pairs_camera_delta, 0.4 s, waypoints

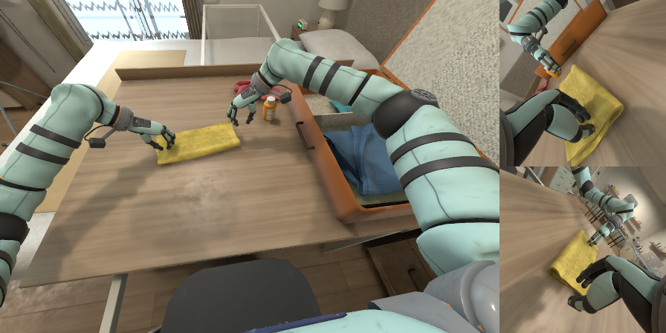R -24 -146 541, -7 53 84, -98 14 -16, 25, tips 13 21 105, 18 58 106, 3 58 105. L -271 -63 526, 1 53 85, -95 27 -16, 10, tips 14 -30 104, 17 -50 105, 4 -55 105. Base. Head -9 46. Camera 430, 3 -55 -84

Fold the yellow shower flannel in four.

R: position x=+0 y=-3 z=-4 rotation rx=+0.3 ry=+0.0 rz=+0.4 grip=+5 thumb thumb_x=+0 thumb_y=-3 thumb_z=+0 index index_x=+0 index_y=+2 index_z=+0 middle middle_x=+0 middle_y=+3 middle_z=+0 | L: position x=-1 y=+1 z=+2 rotation rx=-0.1 ry=-0.1 rz=+0.0 grip=+2 thumb thumb_x=-1 thumb_y=+3 thumb_z=+1 middle middle_x=+0 middle_y=+1 middle_z=+0 | base forward=+0 left=+0 turn_left=+0.0
